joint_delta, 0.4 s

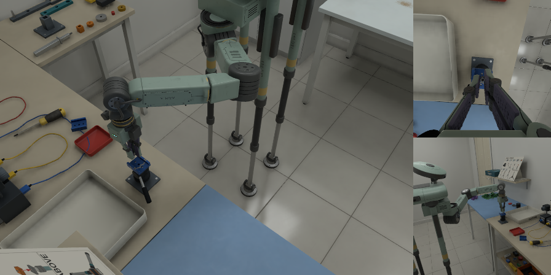R joints -57 105 82 92 75 98 47, 749 83 140, 0 0 -100, -100 -10 0, 8. Torso joints 611. Base. Camera 1116 716 1025, -48 -43 -76, -65 76 -1

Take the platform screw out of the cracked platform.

R585533515517466478215499 B500500500
